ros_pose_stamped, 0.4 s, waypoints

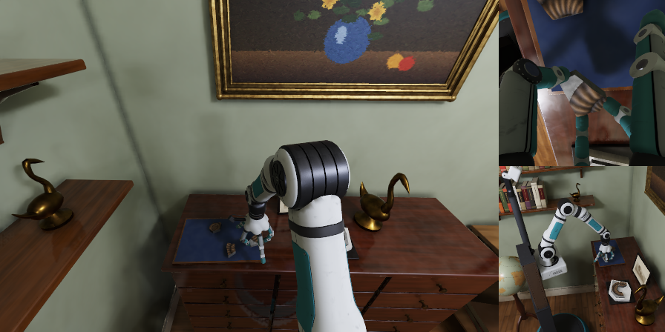R 532 -34 71, 0 0 -100, 25 -97 0, 58, tips 0 -37 146, 96 -31 143, 21 30 146, -22 31 146, -96 -31 143. Base. Camera 27 160 813, 78 -26 -56, -31 -95 0
pose: {position: {x: 0.5321, y: -0.0339, z: 0.0714}, orientation: {x: 0.992, y: 0.125, z: 0.000, w: 0.001}}
gripper: {position: 0.0578}
thumb: {thumb_x: 0.0000, thumb_y: -0.0366, thumb_z: 0.1463}
index: {index_x: 0.0957, index_y: -0.0310, index_z: 0.1427}
middle: {middle_x: 0.0212, middle_y: 0.0299, middle_z: 0.1463}
ring: {ring_x: -0.0217, ring_y: 0.0305, ring_z: 0.1463}
little: {little_x: -0.0961, little_y: -0.0310, little_z: 0.1425}
base: {forward: 0.0000, left: 0.0000, turn_left: 0.000}

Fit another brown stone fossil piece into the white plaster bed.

pose: {position: {x: 0.5229, y: -0.1219, z: 0.0826}, orientation: {x: 0.916, y: 0.401, z: 0.000, w: 0.000}}
gripper: {position: 0.0431}
thumb: {thumb_x: 0.0000, thumb_y: -0.0258, thumb_z: 0.1424}
index: {index_x: 0.1000, index_y: -0.0322, index_z: 0.1394}
middle: {middle_x: 0.0164, middle_y: 0.0227, middle_z: 0.1440}
ring: {ring_x: -0.0166, ring_y: 0.0216, ring_z: 0.1433}
little: {little_x: -0.1012, little_y: -0.0328, little_z: 0.1388}
base: {forward: 0.0001, left: 0.0000, turn_left: 0.000}
